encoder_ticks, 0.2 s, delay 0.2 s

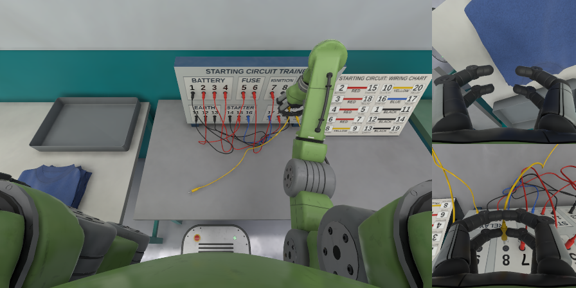R joints 10 -3 76 53 73 -161 -27, 543 -278 1074, 15 -1 -99, 2 100 -1, 0, tips 18 -6 130, 18 3 128, -18 10 132, -18 -10 132. L joints 72 1 76 30 134 135 -57, 247 643 978, 7 -3 -100, 44 90 0, 33, tips 18 25 131, 18 -24 131, -18 -24 131, -18 24 131. Torso joints 768. Base. Head 0 60. Camera 99 1 1598, 50 0 -87, 0 -100 0
2167,2016,2911,2655,2877,213,1743,0,18,-6,130,18,3,128,-18,10,132,-18,-10,132,2866,2054,2908,2385,3574,3584,1395,33,18,25,131,18,-24,131,-18,-24,131,-18,24,131,768,0,0,2048,2049,2731

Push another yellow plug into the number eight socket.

2156,2185,2748,2593,2823,267,1684,0,19,10,117,18,-20,110,-18,-20,107,-18,21,107,2867,2052,2910,2386,3574,3585,1393,33,18,25,131,18,-24,131,-18,-25,131,-18,24,131,768,0,0,2048,2049,2730
